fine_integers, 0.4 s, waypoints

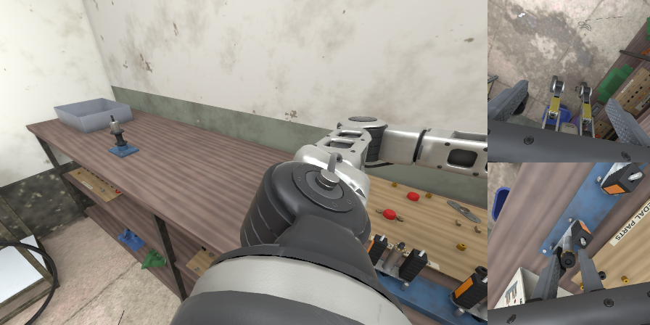R -313 -359 124, 0 0 -100, 50 -86 0, 27. L 452 109 357, 0 0 -100, 0 -100 0, 110. Base. Head -74 32. Camera 64 -86 457, 23 -82 -52, -96 -27 0
-31328,-35931,12449,30307,8187,-66,2694,45175,10869,35719,31408,17,11,11000,0,0,0,-12990,5499

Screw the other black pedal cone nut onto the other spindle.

-31625,-36490,15033,29603,10435,-61,2694,45121,10955,35712,31409,18,11,11000,-3,1,3,-12972,5499
